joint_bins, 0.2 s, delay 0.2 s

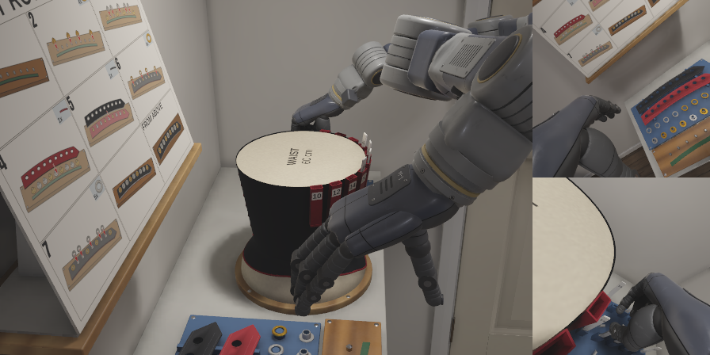R joints 69 72 -94 98 43 -56 48, 548 -318 163, 9 0 -100, 99 -14 8, 5, tips 15 32 124, 15 62 126, 6 43 74, -10 40 66, -21 39 60. L joints -14 101 72 106 -68 -104 -86, 430 393 363, 0 0 -100, -100 0 0, 96, tips 15 12 123, 21 -106 124, 4 -106 125, -13 -107 122, -28 -104 102. Torso joints 621. Base. Camera 445 861 728, 14 -87 -46, -99 -14 -5

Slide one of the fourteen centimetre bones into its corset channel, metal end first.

124 121 125 124 119 130 132 15 128 128 128 128 128 128 128 128 128 128 128 128 128 128 128 128 128 128 128 128 128 128 255 128 128 128 128 128 128 128 128 128 128 128 128 128 128 128 128 128 128 128
